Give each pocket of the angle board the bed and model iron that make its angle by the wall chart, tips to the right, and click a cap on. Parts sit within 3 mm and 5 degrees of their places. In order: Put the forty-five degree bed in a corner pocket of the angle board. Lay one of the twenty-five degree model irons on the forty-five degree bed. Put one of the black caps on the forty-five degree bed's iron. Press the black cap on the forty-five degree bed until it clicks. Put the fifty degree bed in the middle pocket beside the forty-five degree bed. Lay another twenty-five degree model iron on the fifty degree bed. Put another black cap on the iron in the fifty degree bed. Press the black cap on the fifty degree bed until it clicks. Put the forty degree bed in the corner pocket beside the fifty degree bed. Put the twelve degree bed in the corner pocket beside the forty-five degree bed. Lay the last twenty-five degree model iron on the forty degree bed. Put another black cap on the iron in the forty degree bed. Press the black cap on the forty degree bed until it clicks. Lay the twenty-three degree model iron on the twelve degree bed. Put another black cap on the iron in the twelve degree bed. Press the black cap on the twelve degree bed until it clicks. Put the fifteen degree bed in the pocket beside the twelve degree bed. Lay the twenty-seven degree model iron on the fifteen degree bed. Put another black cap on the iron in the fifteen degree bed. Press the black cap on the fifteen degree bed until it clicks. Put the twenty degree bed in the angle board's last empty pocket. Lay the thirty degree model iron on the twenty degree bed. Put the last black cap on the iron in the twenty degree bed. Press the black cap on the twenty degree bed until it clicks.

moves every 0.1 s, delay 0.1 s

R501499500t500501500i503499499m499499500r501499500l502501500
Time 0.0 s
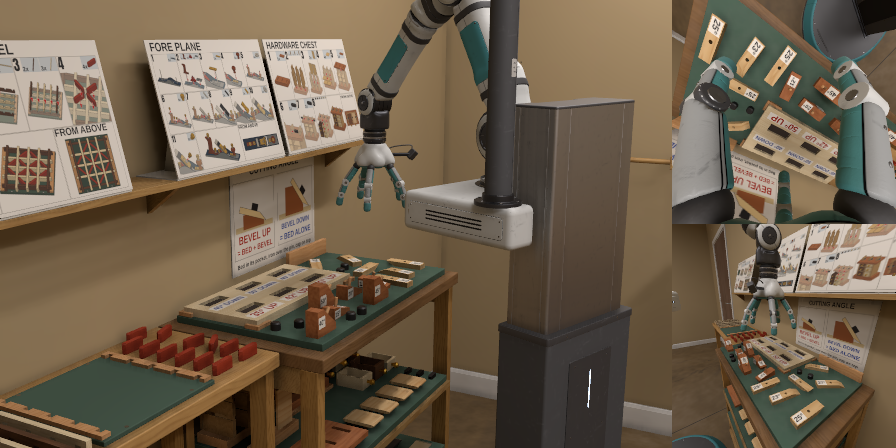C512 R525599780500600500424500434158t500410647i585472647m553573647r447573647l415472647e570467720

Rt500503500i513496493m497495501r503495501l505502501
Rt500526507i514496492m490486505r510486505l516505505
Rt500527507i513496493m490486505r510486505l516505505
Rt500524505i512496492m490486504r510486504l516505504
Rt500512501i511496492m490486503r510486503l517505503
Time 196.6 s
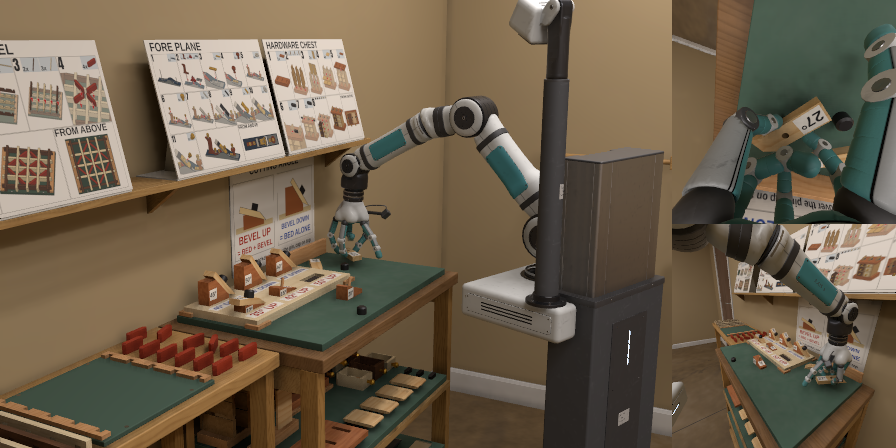C512 R509647839493600503411495454036t500484646i609465631m518525647r482526647l520506593e588545781

R501496500
hold
hold
R500496494499502501500
R498492486497503501500
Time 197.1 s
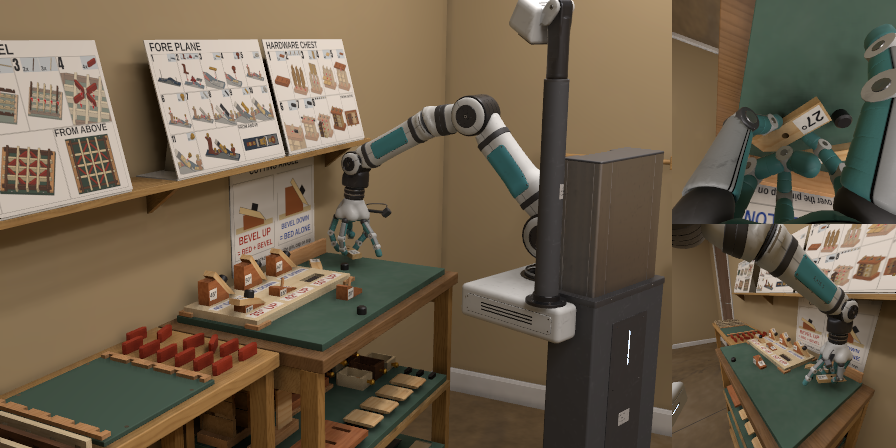C512 R509646840492600503411494454036t500484646i609465631m518525647r482526647l520506593e589544780

R497488476495506502500
R495487468493509502500
R489487459492512502500
R484489454492514502500
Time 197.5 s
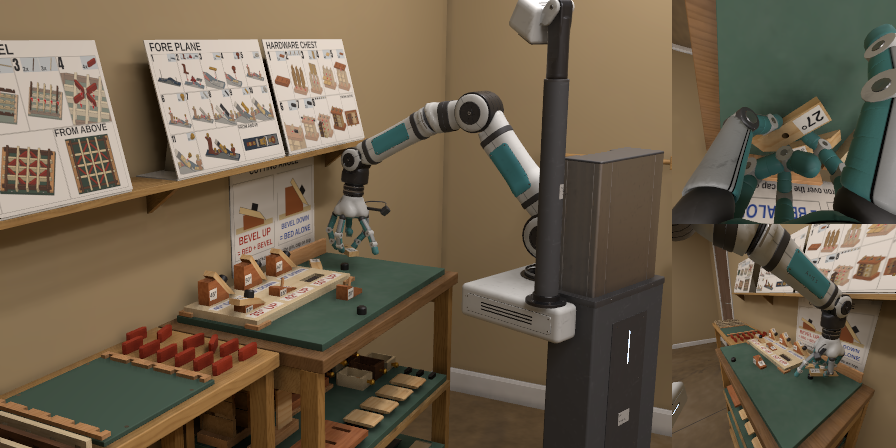C512 R507642830490599497408489463036t500484646i609465631m518525647r482526647l520506593e591541777

R480493452494515501500
R477496453495516501500
R475498453495516501500
R475499454495516500500
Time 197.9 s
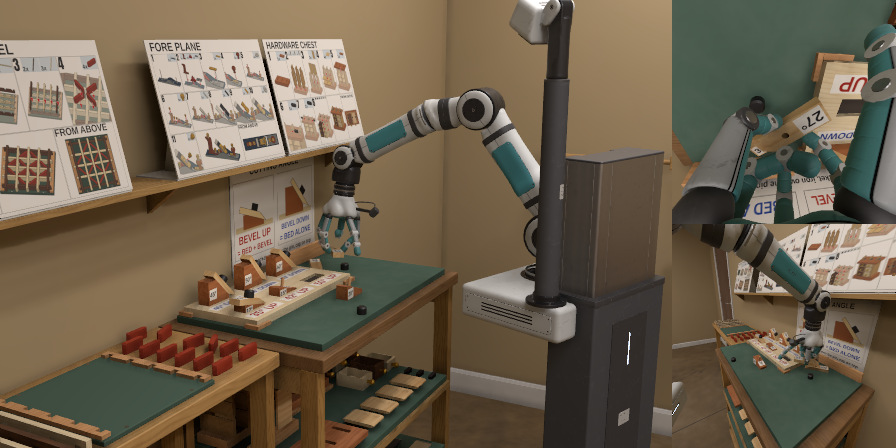C512 R498639810486599491402485485036t500484646i609465631m519525647r482526647l520506593e590539770

R476498453495515500500
R477497452495515501500
R478496452495516501500
R479496452495516500500
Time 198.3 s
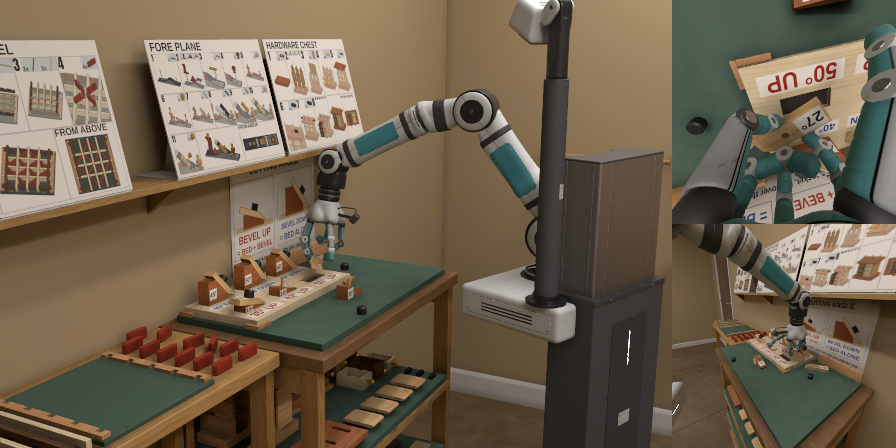C512 R487638789484598488402485509036t500484646i609465631m519525647r482526647l520506593e587540764

R479496452494515500500
R479496453494514500500
R479497456494513500500
R480497459495512500500
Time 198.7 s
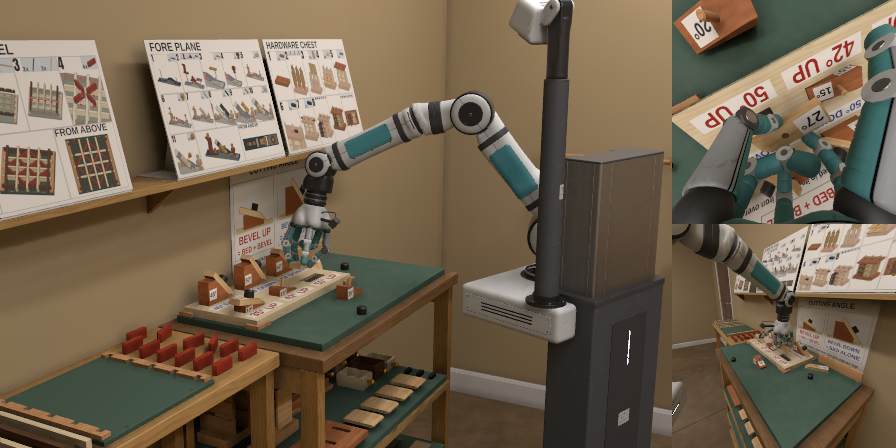C512 R478637769482597485406487533036t500484646i609465631m519525647r482526647l520506593e583541758

R484498467496510500500
R489498475496508500500
R493498484497505500500
R496499489498503500500
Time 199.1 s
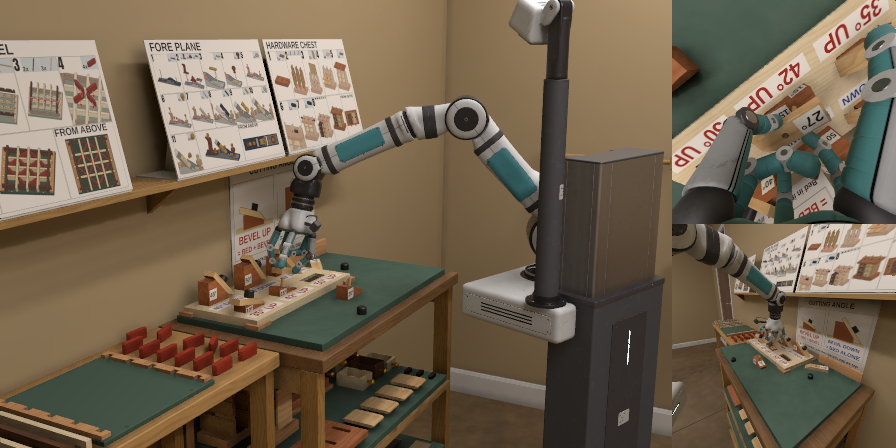C512 R470637754480596482412491547036t500484646i609465631m519525647r482526647l520506593e579543754

R497500494
R499500496
hold
R501499499500501501500
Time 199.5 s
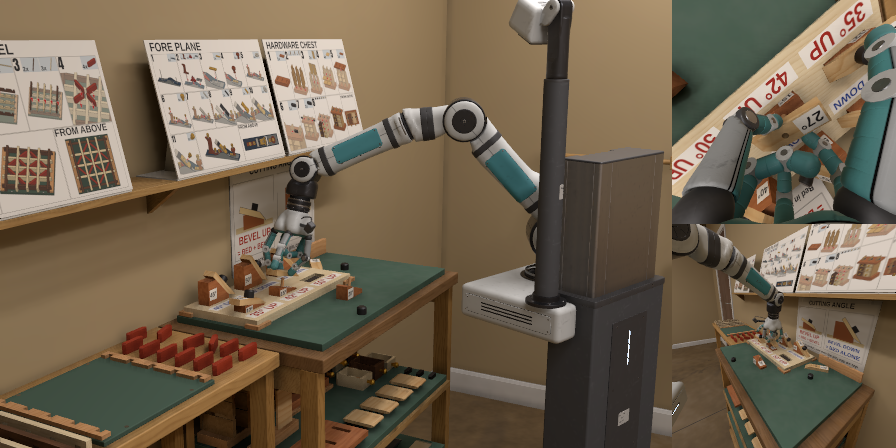C512 R469637751480596481414492550036t500484646i609465631m519525647r482526647l520506593e578544753

hold
R502498500500500500500
hold
hold
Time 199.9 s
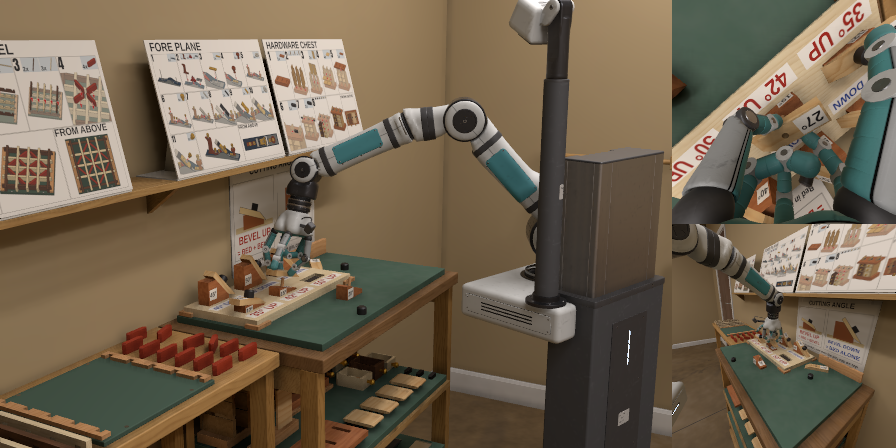C512 R469637750479596481414491551036t500484646i609465631m519525647r482526647l520506593e578544753

R501499500
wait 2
R501500500
R500502500
R500503500
R501503499
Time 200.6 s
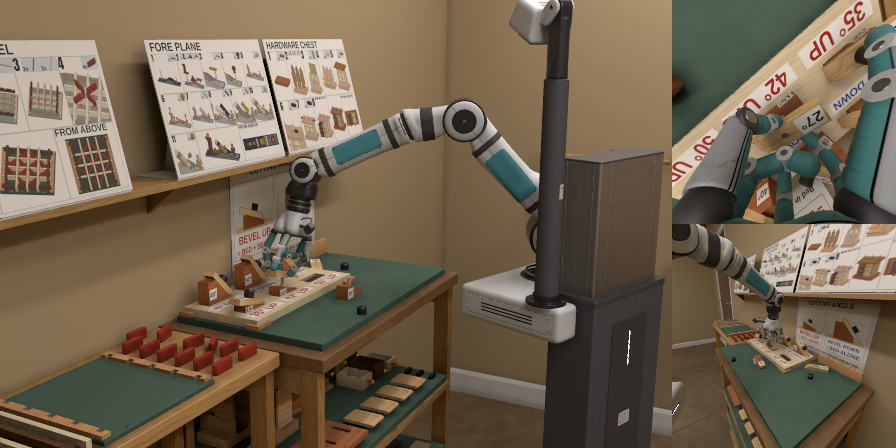C512 R468638750479596481414491551036t500484646i609465631m519525647r482526647l520506593e578544753

R501503499
R501503499
hold
hold
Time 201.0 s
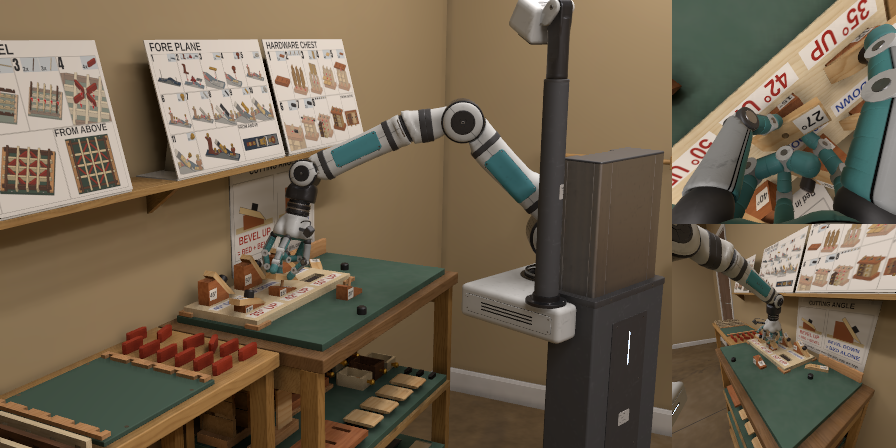C512 R468640750479596481414492551036t500484645i609465631m519525647r482526647l520506593e577545753

hold
R501502499
R500506498
R500508498
R500507498
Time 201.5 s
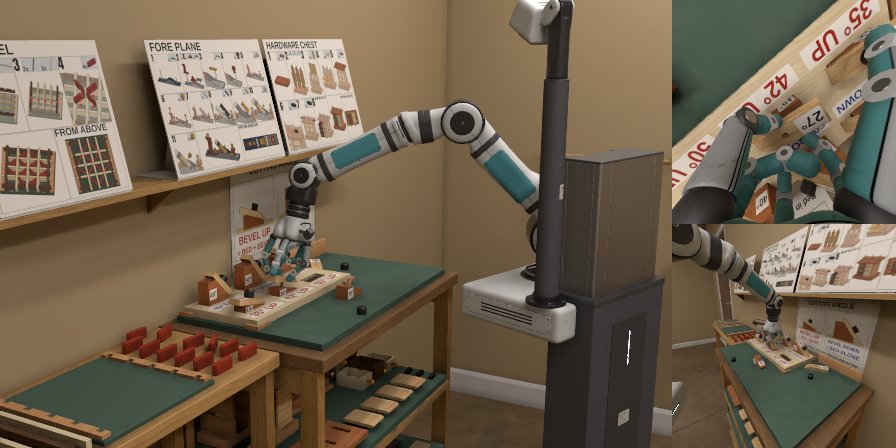C512 R468641750479596481414491551036t500484645i609465631m519525647r482526647l520506593e576545753

R501505498
R501503499
hold
R501500500
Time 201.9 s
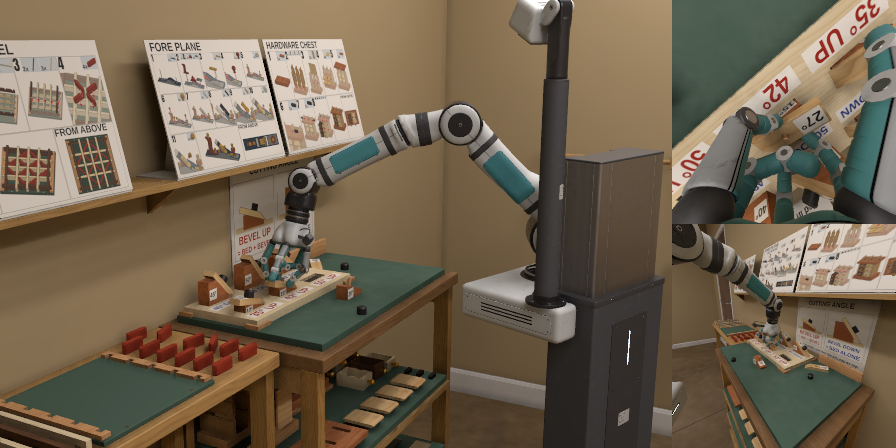C512 R468644749479596481414491550036t500484645i609465631m519525647r482526647l520506593e575546752

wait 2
Rt500489499m504506500r496506500
Rt500491498m505507500r495507500
Rt500491497
Rt500492500
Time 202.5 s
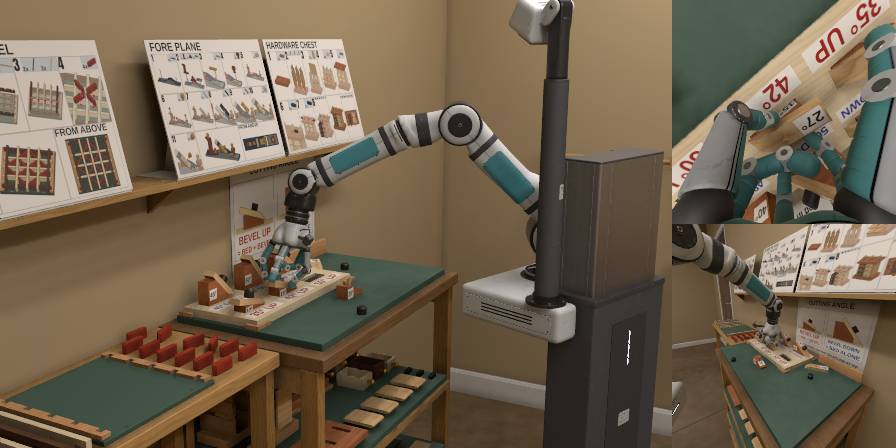C512 R467644749479596481414491551048t500476644i609465631m522529647r479530647l520506593e575546752

Rt500496502m500500499r500500499
Rt500498503m499499499r501498499
hold
Rt500501501m499499500
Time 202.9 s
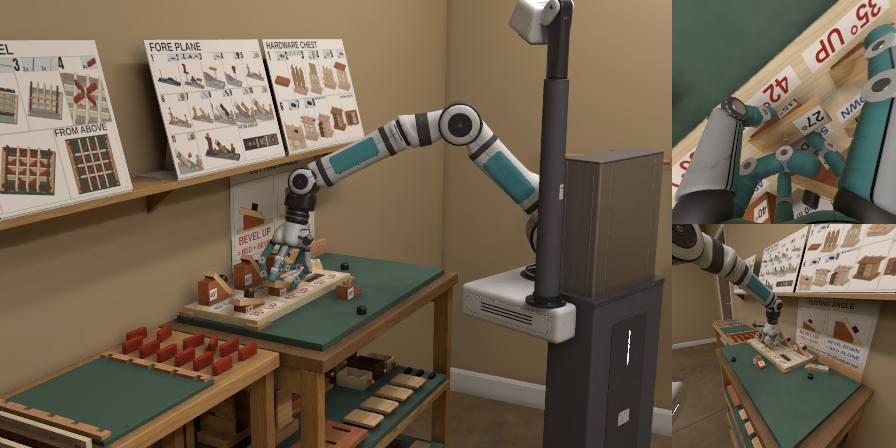C512 R467644749479596481414491551054t500471646i609465631m523530647r478531646l520506593e575546752

Rr500499500
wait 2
R502493501
R504488502
R508487500
R514489496501500500500
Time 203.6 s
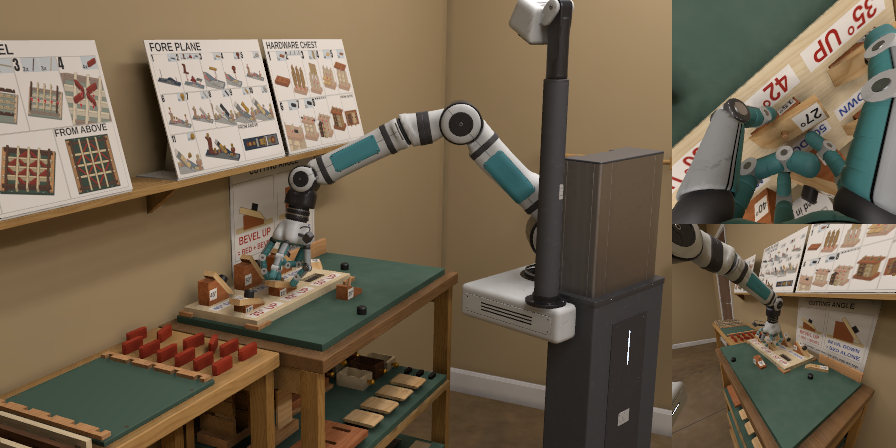C512 R468642750479596481414491551052t500472646i609465631m522530647r478530646l520506593e576545752

R523490489503500499500
R533491483504500498500
R541496476505500495500
R546501472506500493500
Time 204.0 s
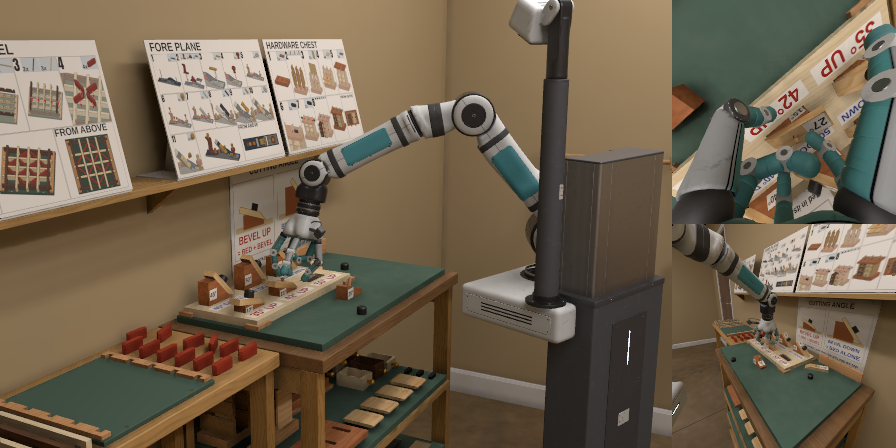C512 R477638746480597484414491550052t500472646i609465631m522530647r478530646l520506593e584539750

R547506470506500493500
R546509471506500493500
R545510472505500493500
R542510474505500494500
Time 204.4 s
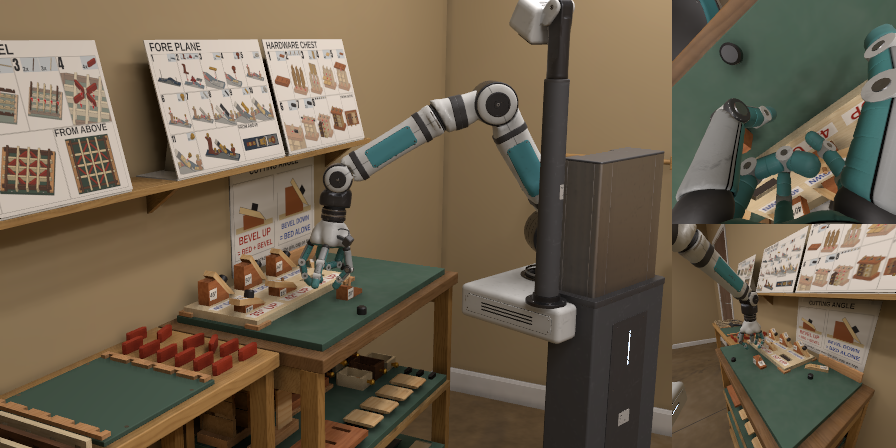C512 R496641734489599493413494550052t500472646i609465631m522530647r478530646l520506593e595533744

R536509478504500495500
R529509483503500496500
R521507488502499497500
R514505493
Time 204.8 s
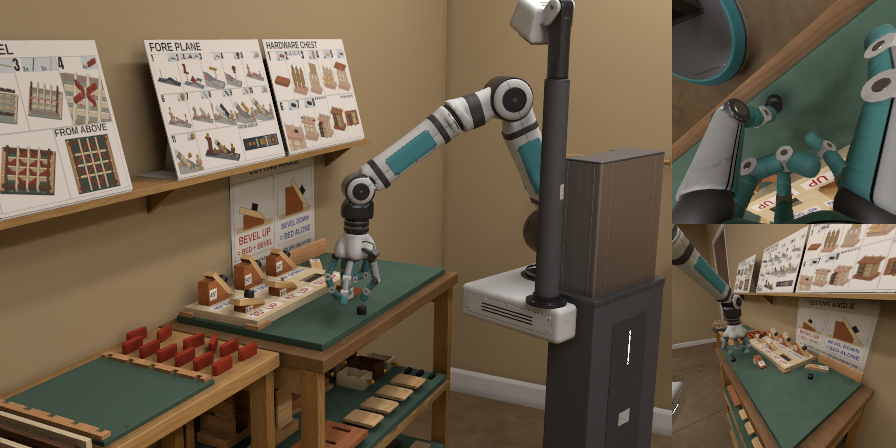C512 R512645725496600500413497550052t500472646i609465631m522530647r478530646l520506593e601531741

R506502497501500499500
hold
hold
hold
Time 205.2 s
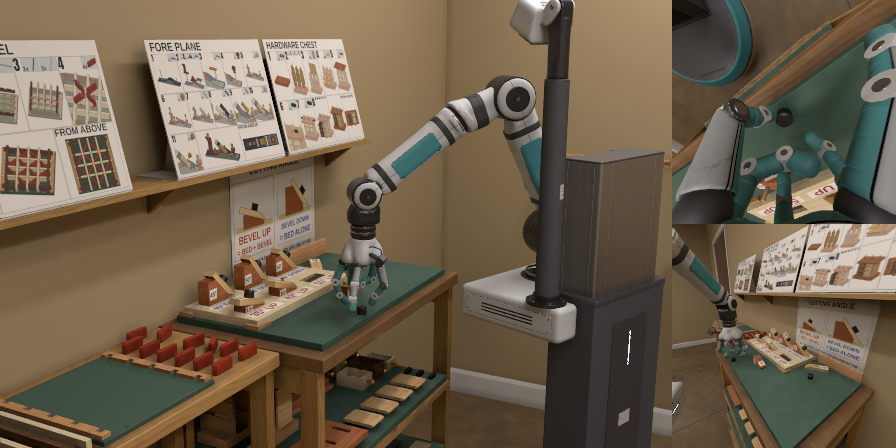C512 R515647723498600501413497549052t500472646i609465631m522530647r478530646l520506593e602531740

hold
hold
R501500500
hold
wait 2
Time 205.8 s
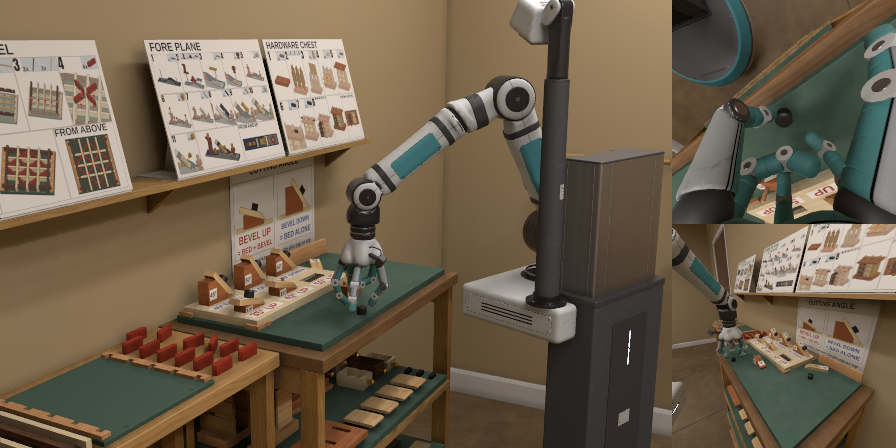C512 R515647723498600501413498549052t500472646i609465631m522530647r478530646l520506593e602531740

Rm496495501r504494501
hold
Rm496495501r504494501
Rm496494501r504494501
Rm495494500r505494500
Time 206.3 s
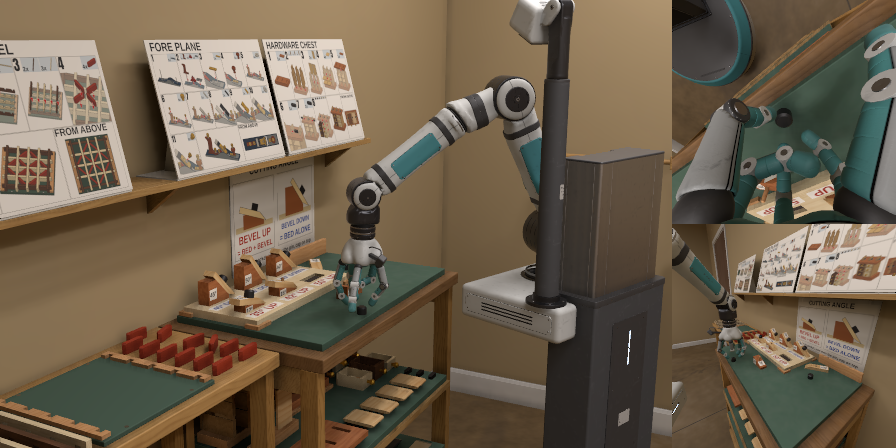C512 R515647723498600501413498549043t500472646i609465631m518525648r482524648l520506593e602531740

Rm495493499r505493499
Rm494492498r505493498
Rr504495499
hold
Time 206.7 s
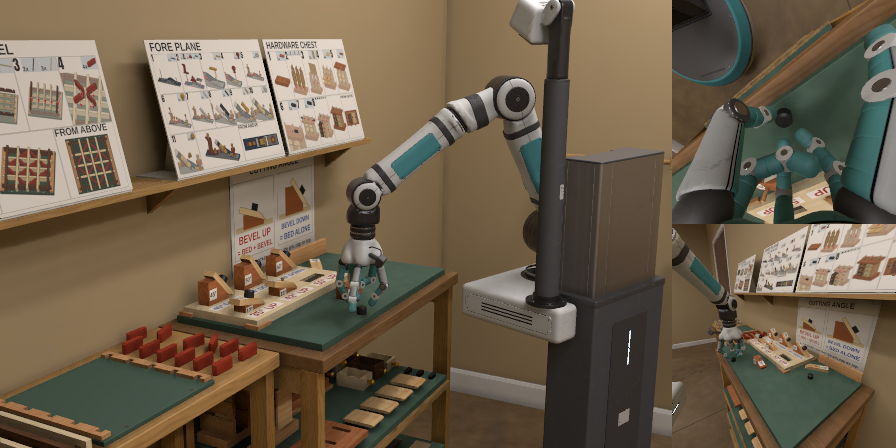C512 R515647723498600501413497549031t500472646i609465631m512517647r488517647l520506593e602531740

hold
R499505500
R499511499
R500512499
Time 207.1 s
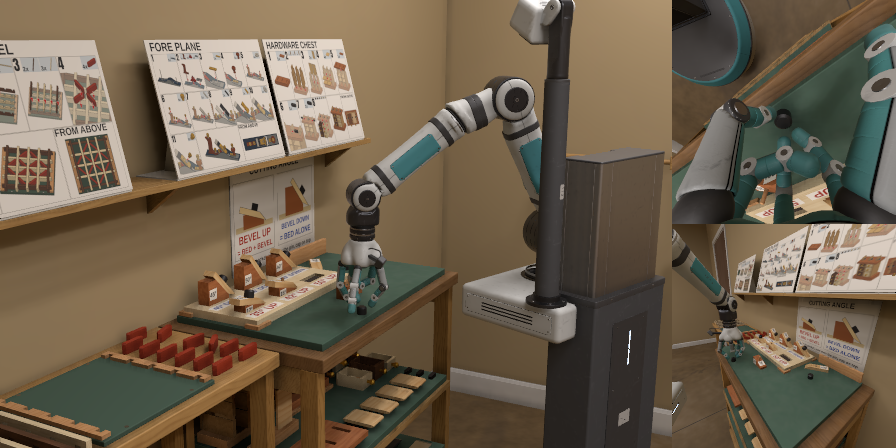C512 R515649722498600501413498549027t500472646i609465631m511515646r489515647l520506593e601531740

R503508499
R503503499
hold
hold
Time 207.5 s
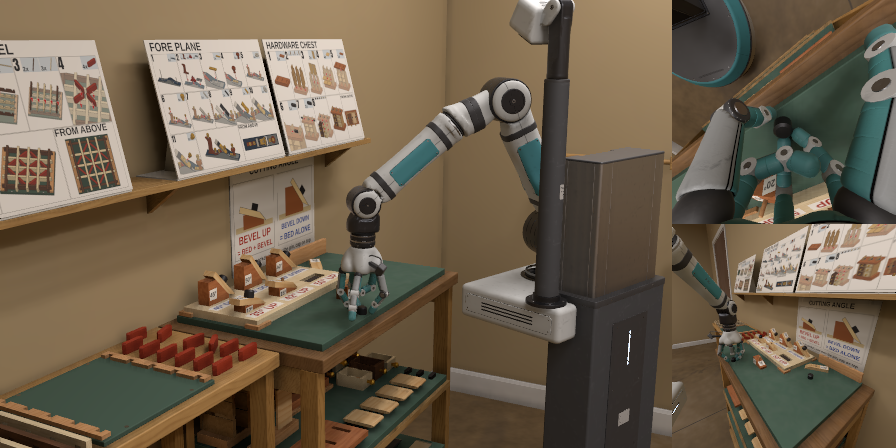C512 R515652722498600501413498549027t500472646i609465631m511515646r489515647l520506593e599532740

hold
Rt500511501
hold
Rt500510500
Rt500506499
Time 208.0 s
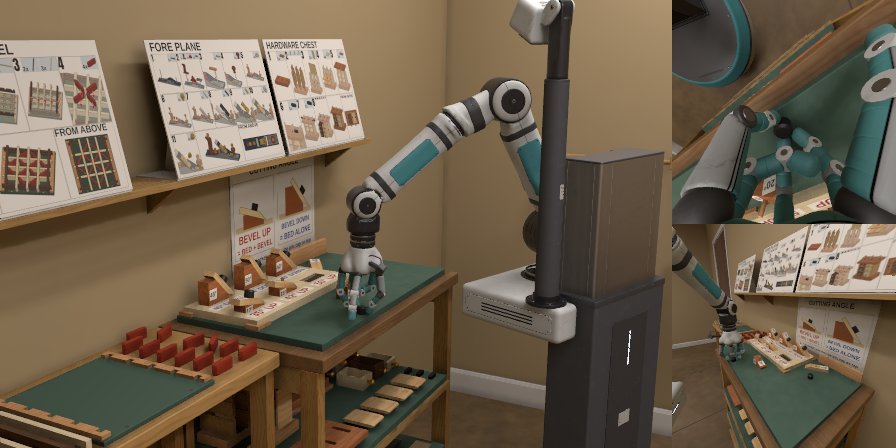C512 R515652722498600501413498549022t500480648i609465631m511515646r489515647l520506593e599532740

Rt500507498
Rt500509497r500499499
Rt500510496m500498500r500498499
Rt500510495m500496499r500496498
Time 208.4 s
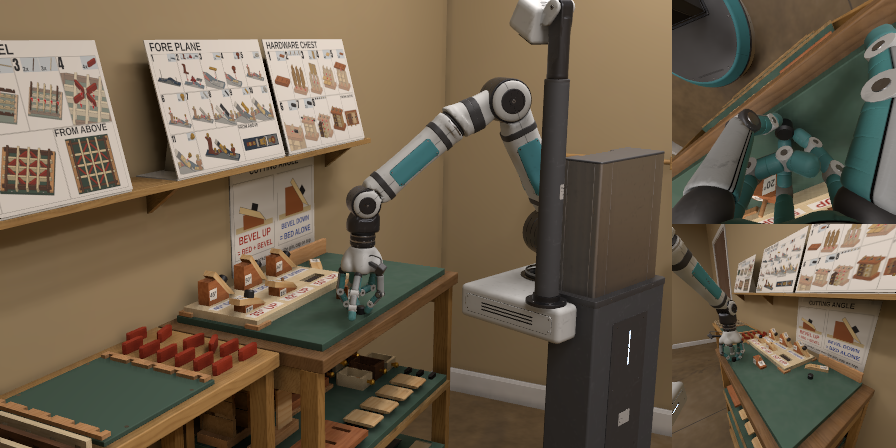C512 R515652722498600501413498549021t500484647i609465631m511517647r489517647l520506593e599532740

Rm500494498r500494497
Rt500507495m499492497r501491496
hold
hold
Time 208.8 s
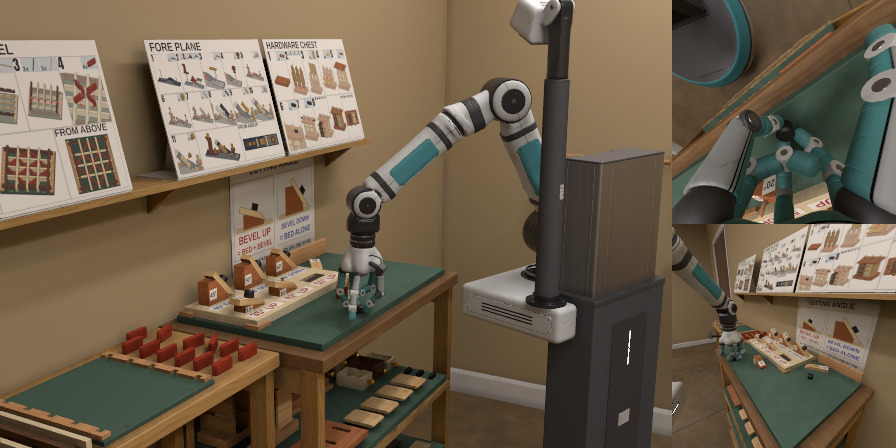C512 R515652722498600501413497549021t500486646i609465631m512516647r487516647l520506593e599532740

R501497500t500497501m498500499r504498499
R501493500t500495503m495502499r507498499
R501489500t500494504m494503499r510496498
R501487501m493503498r511496497
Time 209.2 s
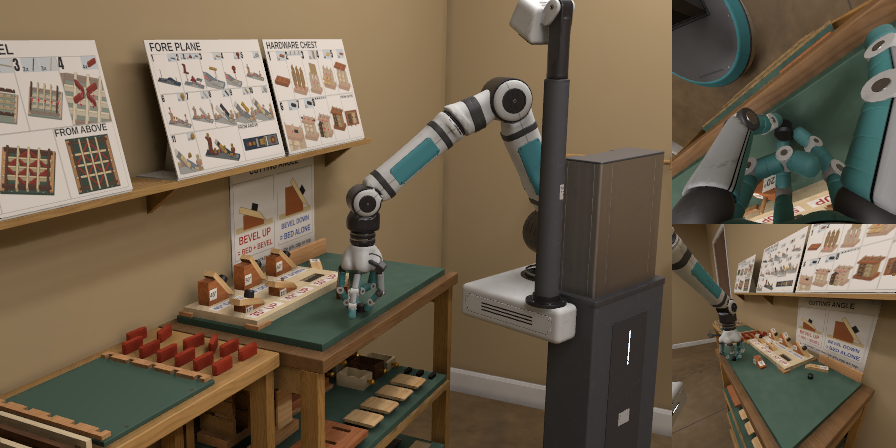C512 R515650722498600501413497549022t500482648i609465631m511515647r489516647l520506593e600532740

R501488501t500501501m495501499r508495497
R501490500t500506497m500499500r502496498
R501494500t500511494m502498501r497499500
R501497500t500514490m503498500r494500500
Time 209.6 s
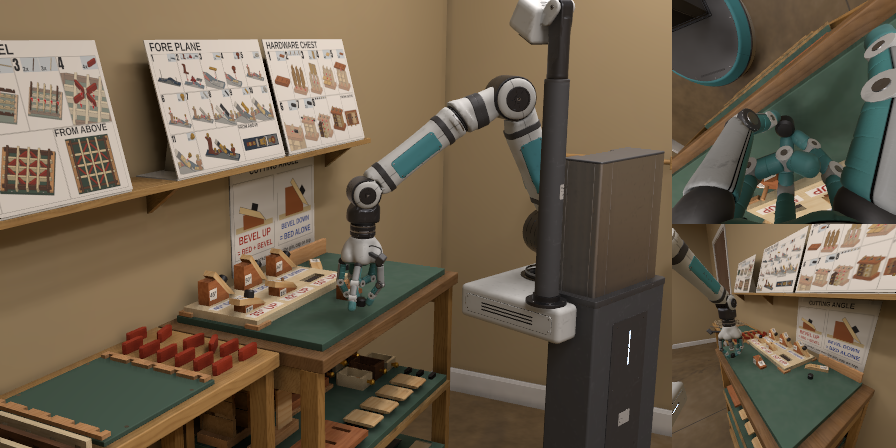C512 R515646722498600501413497549020t500480649i609465631m508517646r495514646l520506593e602531740

Rt500515489m502497500r490500500
Rt500513490m503493498r489499499
Rt500507495m500487496r491499499
Rt500500502m498482493r500501500
